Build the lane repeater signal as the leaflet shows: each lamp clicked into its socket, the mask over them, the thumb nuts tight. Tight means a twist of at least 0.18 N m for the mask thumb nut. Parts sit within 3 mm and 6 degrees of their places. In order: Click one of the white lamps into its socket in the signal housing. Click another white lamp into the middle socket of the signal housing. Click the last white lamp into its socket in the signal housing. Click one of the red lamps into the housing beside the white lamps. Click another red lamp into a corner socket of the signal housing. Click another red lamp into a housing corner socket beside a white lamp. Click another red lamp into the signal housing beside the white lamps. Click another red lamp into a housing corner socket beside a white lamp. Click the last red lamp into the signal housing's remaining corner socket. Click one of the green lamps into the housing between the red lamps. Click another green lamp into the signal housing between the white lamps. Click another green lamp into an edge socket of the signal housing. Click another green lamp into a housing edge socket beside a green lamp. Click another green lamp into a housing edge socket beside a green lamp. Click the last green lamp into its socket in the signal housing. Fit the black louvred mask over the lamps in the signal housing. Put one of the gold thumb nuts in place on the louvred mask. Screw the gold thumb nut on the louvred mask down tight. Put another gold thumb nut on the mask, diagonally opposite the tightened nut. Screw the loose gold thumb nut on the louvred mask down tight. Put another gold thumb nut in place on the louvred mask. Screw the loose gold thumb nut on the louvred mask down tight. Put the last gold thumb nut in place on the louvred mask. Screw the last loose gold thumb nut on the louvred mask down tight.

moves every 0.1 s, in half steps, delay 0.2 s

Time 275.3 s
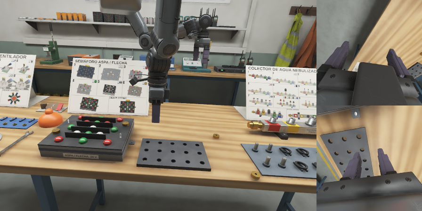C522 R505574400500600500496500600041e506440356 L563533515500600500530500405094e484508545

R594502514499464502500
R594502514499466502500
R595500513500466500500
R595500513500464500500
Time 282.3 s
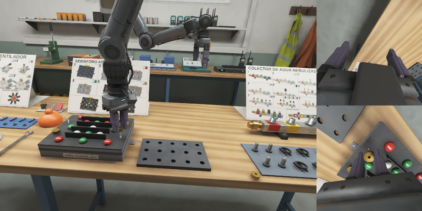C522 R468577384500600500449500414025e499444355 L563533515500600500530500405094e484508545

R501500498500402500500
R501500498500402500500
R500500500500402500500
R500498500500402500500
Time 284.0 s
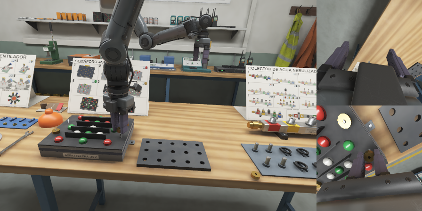C522 R468579384500600500591500458025e499446355 L563533515500600500530500405094e484508545

hold
hold
R500500500
hold
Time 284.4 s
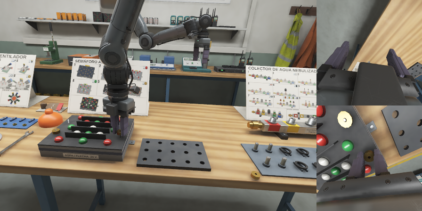C522 R468581384501600500592500460025e498447355 L563533515500600500530500405094e484508545

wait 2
R500506500
R500512500
R500510500
R500506500500508500500
R500504500500544500500
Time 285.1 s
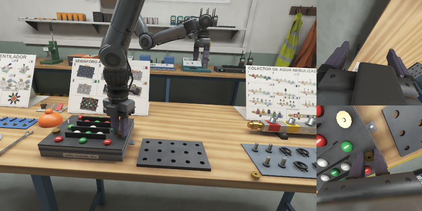C522 R468583384501600500592500460025e497449355 L563533515500600500530500405094e484508545

R500504500500584500500
R500504500500602500500
R500504500500606500500
R500504500500606500500
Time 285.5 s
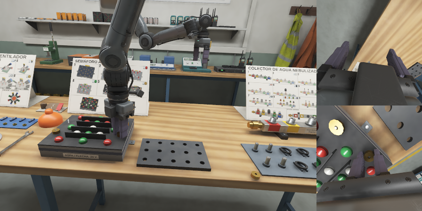C522 R468583384501600500567500425025e497449355 L563533515500600500530500405094e484508545

R500504500500606500500
R500504500502606501500
R500504500502606501500
R500504500500606500500
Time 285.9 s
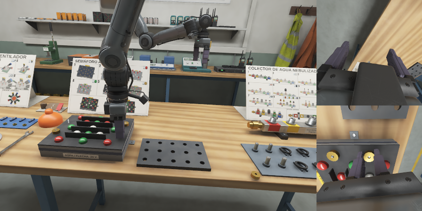C522 R468583384501600500493500400025e497449355 L563533515500600500530500405094e484508545

R500504500500606500500
R500504500500608500500
R500504500500608500500
R500504500500606500500
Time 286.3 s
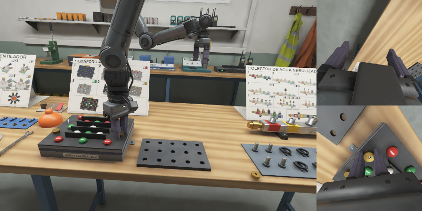C522 R468583384500600500423500436025e497449355 L563533515500600500530500405094e484508545

R500504500500606500500
R498504499500606500500
R498504499500606500500
R498504499500606500500
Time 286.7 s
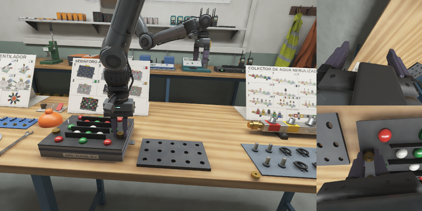C522 R468583384500600500401500511025e496449355 L563533515500600500530500405094e484508545

R498504499500606500500
R498504499500606500500
R498504499500606500500
R498504499500608500500
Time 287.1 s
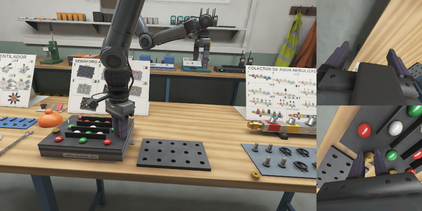C522 R468583384500600500439500579025e496449355 L563533515500600500530500405094e484508545

R498504499500608500500
R498504499500606500500
R498504499500606500500
R497504500500606500500
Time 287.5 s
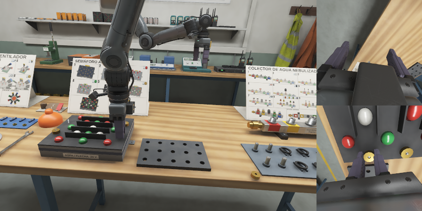C522 R468583384500600500516500599025e496448355 L563533515500600500530500405094e484508545

R497504500500598500500
R499504502500562500500
R499504502500522500500
hold
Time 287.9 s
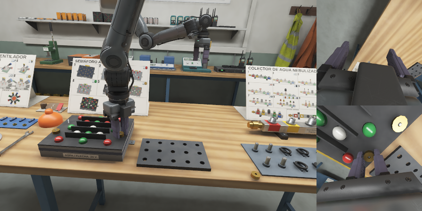C522 R468583384500600500578500563025e496448354 L563533515500600500530500405094e484508545

hold
R499504502500500500515
R499504502500500500509
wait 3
R500502500
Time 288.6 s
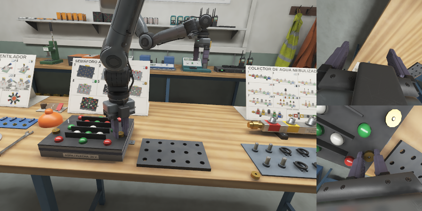C522 R468584384500600500580500560030e496449354 L563533515500600500530500405094e484508545

R501500498500476500500
R500500500501434498500
R500500500501406498500
R500500500500396500500
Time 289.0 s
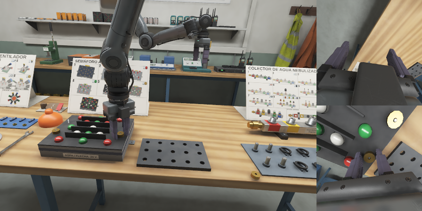C522 R468584384500600500571500571034e496449354 L563533515500600500530500405094e484508545

R501500498498394499500
R500500500498394499500
R497500500499396502500
R499498502499396502500
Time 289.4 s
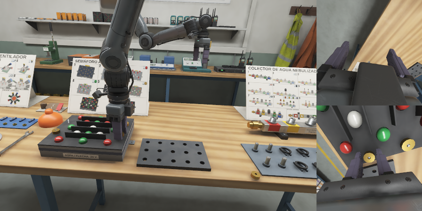C522 R468584384501600500500500600034e496449355 L563533515500600500530500405094e484508545

R500498500500394500500
R501500498500394500500
R501500498500394500500
R500500500500396500500
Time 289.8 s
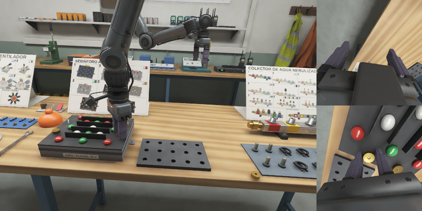C522 R468584384500600500421500561034e496449355 L563533515500600500530500405094e484508545

R500500500500396500500
R500500500500396500500
R500500500500394500500
R500500500500394500500
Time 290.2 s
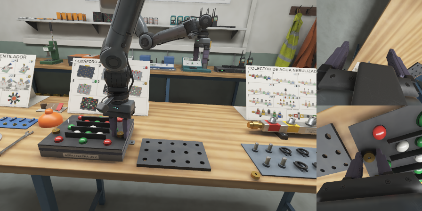C522 R468584384500600500401500486034e496449355 L563533515500600500530500405094e484508545

R500500500500396500500
R500498500500396500500
R500498500500394500500
R500500500501394498500
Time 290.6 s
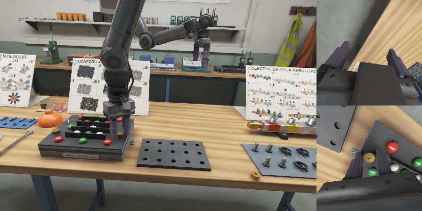C522 R468584384500600500434500425034e497449355 L563533515500600500530500405094e484508545

R500500500501394498500
R500500500500394500500
R500500500500396500500
R500500500500396500500
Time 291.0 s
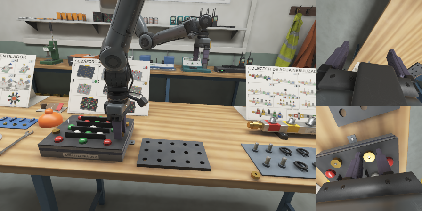C522 R468583384500600500509500400034e497449355 L563533515500600500530500405094e484508545

R498500499500394500500
R500500500500394500500
R500500500500420500500
R500500500500462500500
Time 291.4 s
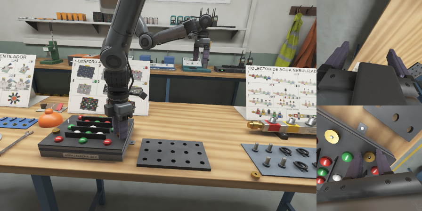C522 R468584384500600500584500445034e497449355 L563533515500600500530500405094e484508545

hold
hold
R502500501500502500466
hold
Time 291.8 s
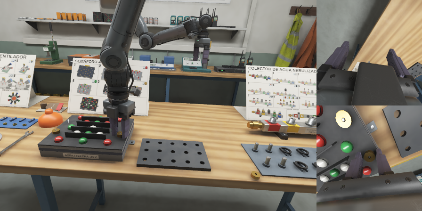C522 R468583384500600500592500460034e497449355 L563533515500600500530500405094e484508545

hold
hold
hold
hold
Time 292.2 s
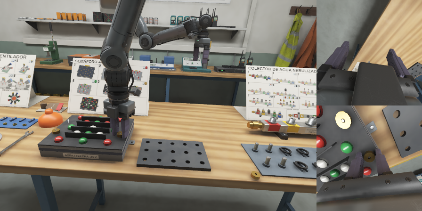C522 R468583384500600500592500460025e497449355 L563533515500600500530500405094e484508545

R498500499500524500500
R498500499500566500500
R500500500500594500500
R500500500500604500500
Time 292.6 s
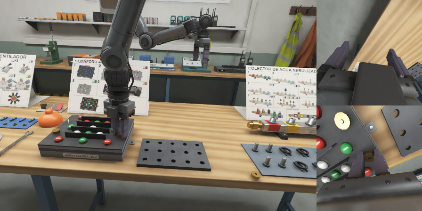C522 R468584384500600500585500447025e497449355 L563533515500600500530500405094e484508545

R500500500500606500500
R498500499500606500500
R498500499500604500500
R500500500500604500500
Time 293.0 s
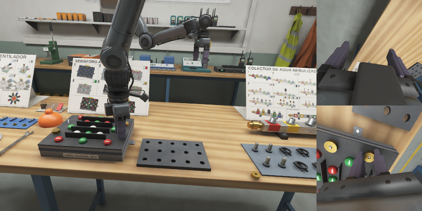C522 R468584384500600500522500402025e497449355 L563533515500600500530500405094e484508545

R500500500500604500500
R500500500500606500500
R500500500500606500500
R500500500500606500500
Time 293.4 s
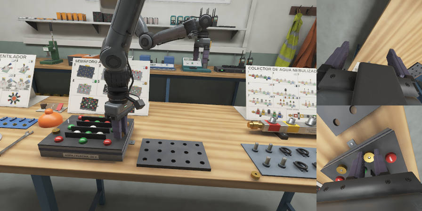C522 R468584384500600500445500416025e496449355 L563533515500600500530500405094e484508545

R500500500500604500500
R500500500500604500500
R500500500500606500500
R500500500500606500500
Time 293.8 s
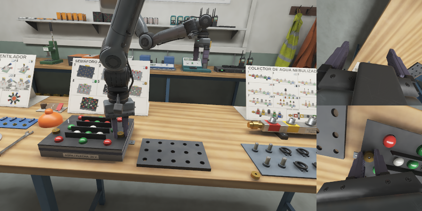C522 R468584384500600500402500481025e496449355 L563533515500600500530500405094e484508545

R500500500500606500500
R500500500500606500500
R500500500500606500500
R500500500500604500500
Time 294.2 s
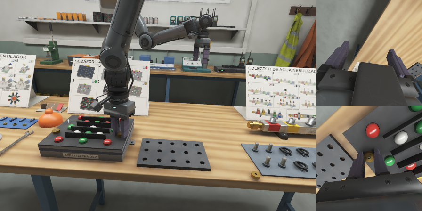C522 R468584384500600500419500559025e496449355 L563533515500600500530500405094e484508545

R500500500500604500500
R500500500500606500500
R500500500501606498500
R500500500501604498500
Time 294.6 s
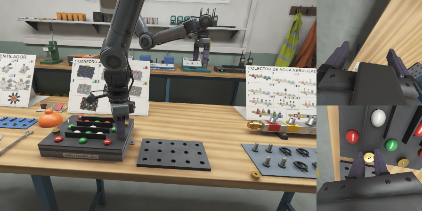C522 R468584384500600500486500599025e496449354 L563533515500600500530500405094e484508545

R500500500500604500500
R500500500502606501500
R500500500500582500500
R500500500500538500500
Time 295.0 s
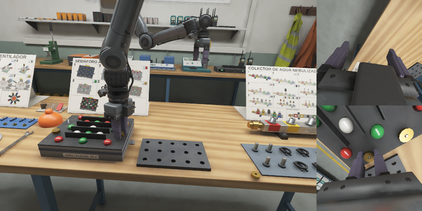C522 R468584384500600500562500579025e496449354 L563533515500600500530500405094e484508545

hold
hold
R500500500500500500515
R500500500500500500509
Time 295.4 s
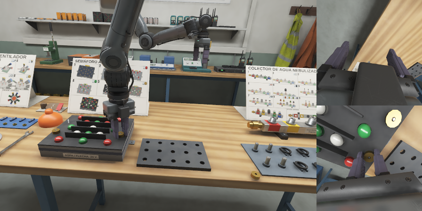C522 R468584384500600500581500559025e496449354 L563533515500600500530500405094e484508545

hold
hold
R500500500500492500500
R500500500500456500500
R500500500500416500500
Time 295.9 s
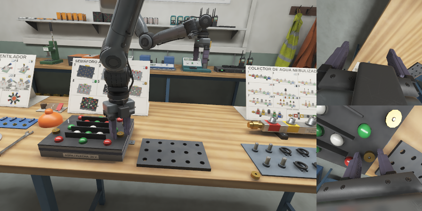C522 R468584384500600500579500561040e496449354 L563533515500600500530500405094e484508545

R500500500500398500500
R500500500500394500500
R500500500500396500500
R498500499500396500500
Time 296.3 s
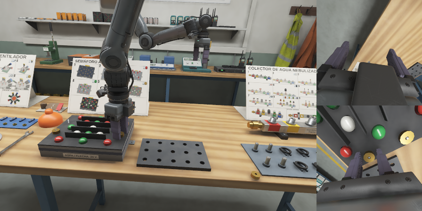C522 R468584384500600500509500600034e496449354 L563533515500600500530500405094e484508545

R500500500500396500500
R500500500500394500500
R500500500500394500500
R500500500500394500500
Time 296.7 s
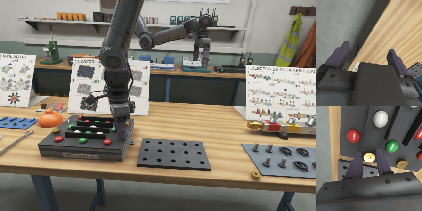C522 R468584384500600500443500582034e496449354 L563533515500600500530500405094e484508545

R500500500500396500500
R500500500500396500500
R500500500500394500500
R500500500498394499500
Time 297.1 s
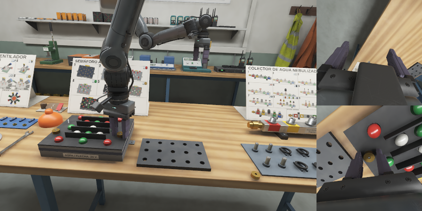C522 R468584384500600500401500516034e496449355 L563533515500600500530500405094e484508545

R500500500498396499500
R500500500500396500500
R500500500500394500500
R500500500500394500500
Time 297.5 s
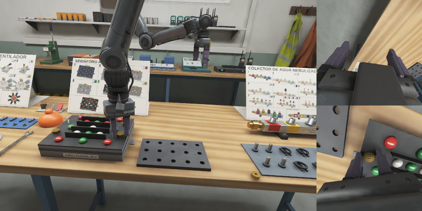C522 R468584384500600500420500440034e496449355 L563533515500600500530500405094e484508545

R500500500500396500500
R500500500500396500500
R500500500500394500500
R500500500500394500500
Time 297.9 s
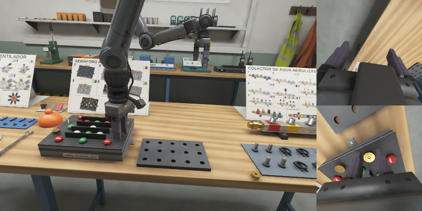C522 R468584384500600500488500401034e496449355 L563533515500600500530500405094e484508545

R500500500500396500500
R500500500500396500500
R500500500500394500500
R500500500500402500500
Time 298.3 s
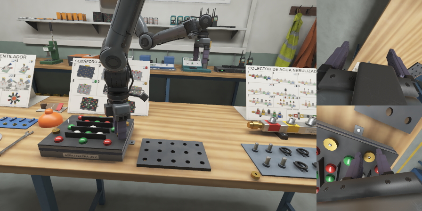C522 R468584384500600500563500423034e496449355 L563533515500600500530500405094e484508545

R500500500500440500500
R500500500500480500500
hold
R500500500500500500466
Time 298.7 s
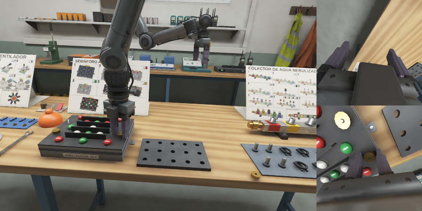C522 R468584384500600500592500460034e497449355 L563533515500600500530500405094e484508545

hold
hold
hold
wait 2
R500500500500508500500
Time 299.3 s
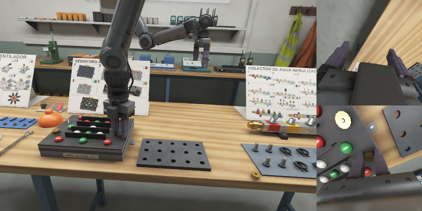C522 R468584384500600500592500460025e497449355 L563533515500600500530500405094e484508545

R500500500500546500500
R500500500500584500500
R500500500500600500500
R500500500500604500500
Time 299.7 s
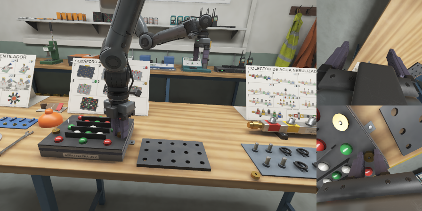C522 R468584384500600500573500432025e496449355 L563533515500600500530500405094e484508545

R500500500500606500500
R500500500500606500500
R500500500500606500500
R500500500500606500500
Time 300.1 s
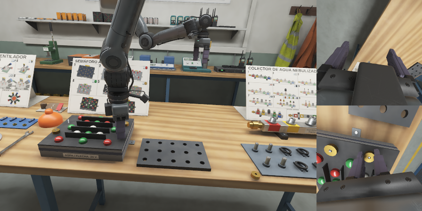C522 R468584384500600500502500400025e496449355 L563533515500600500530500405094e484508545

R500500500501606498500
R500500500501604498500
R500500500500604500500
R500500500502606501500
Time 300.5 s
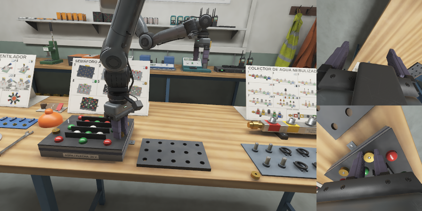C522 R468584384500600500437500423025e496449355 L563533515500600500530500405094e484508545

R500500500501606498500
R500500500500604500500
R500500500500604500500
R500500500500606500500
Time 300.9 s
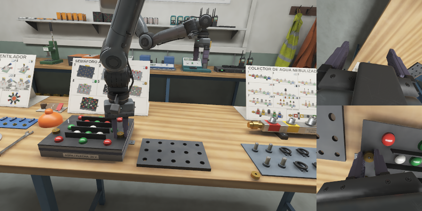C522 R468584384500600500400500492025e496449355 L563533515500600500530500405094e484508545

R500500500500606500500
R500500500500606500500
R500500500500606500500
R500500500500604500500
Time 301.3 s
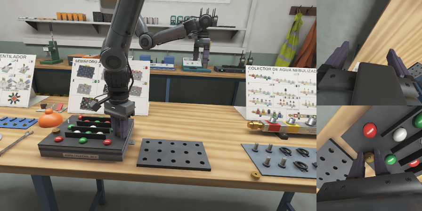C522 R468584384500600500425500566025e496449355 L563533515500600500530500405094e484508545

R500500500500604500500
R500500500500606500500
R500500500500606500500
R500500500500606500500
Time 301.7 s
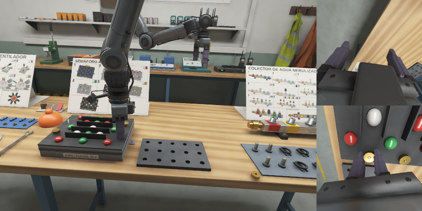C522 R468584384500600500496500600025e496449354 L563533515500600500530500405094e484508545

R500500500500606500500
R500500500500598500500
R500500500500560500500
hold
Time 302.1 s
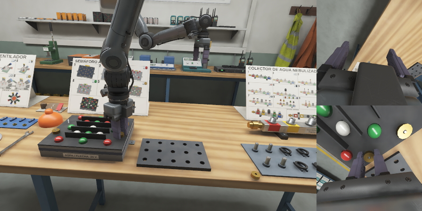C522 R468584384500600500569500573025e495449354 L563533515500600500530500405094e484508545

hold
R500500500500500500500
R500500500500500500514
R500500500500500500509
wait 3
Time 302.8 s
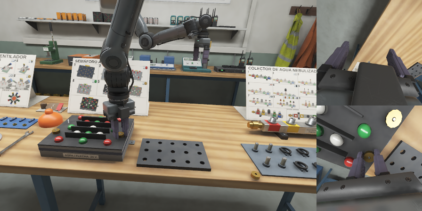C522 R468584384500600500580500559025e495449354 L563533515500600500530500405094e484508545

hold
R500500500500494500500
R500500500500456500500
R500500500500416500500
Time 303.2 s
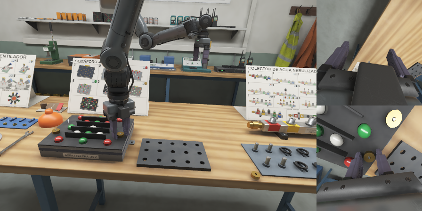C522 R468584384500600500579500561034e495449354 L563533515500600500530500405094e484508545

R500500500500398500500
R500500500500394500500
R500500500500394500500
R500500500500394500500
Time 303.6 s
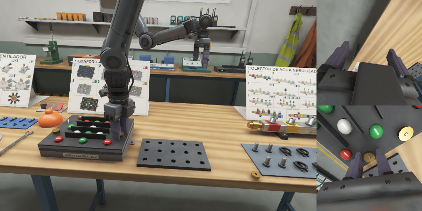C522 R468584384500600500530500596034e496449354 L563533515500600500530500405094e484508545

R500500500500396500500
R500500500500396500500
R500500500500396500500
R500500500500394500500
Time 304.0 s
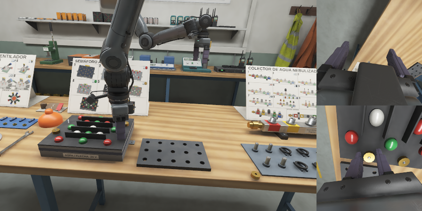C522 R468584384500600500452500588034e496449354 L563533515500600500530500405094e484508545

R500500500500394500500
R500498500500394500500
R500498500500396500500
R500500500500396500500
